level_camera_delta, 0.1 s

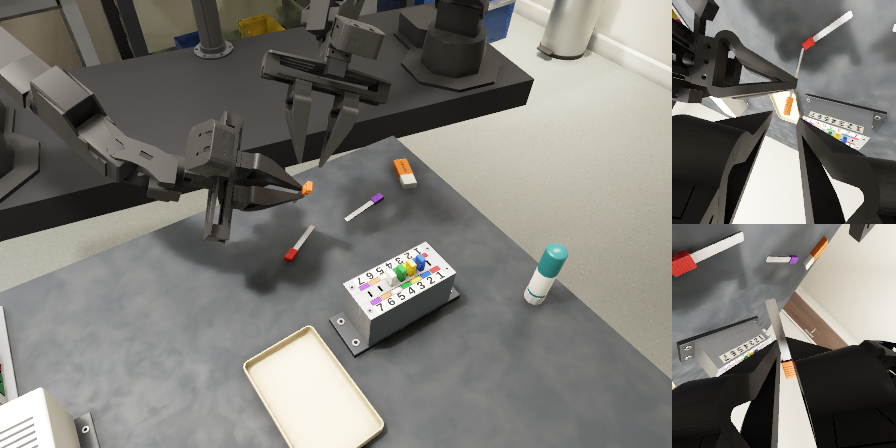R -53 418 441, 91 38 14, 7 -49 87, 7. L -31 370 452, -19 72 -67, 93 34 11, 24. Camera 534, 0 74 68, 100 1 0

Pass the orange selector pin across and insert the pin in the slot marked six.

R500500500500500500493 L499505496500500500496
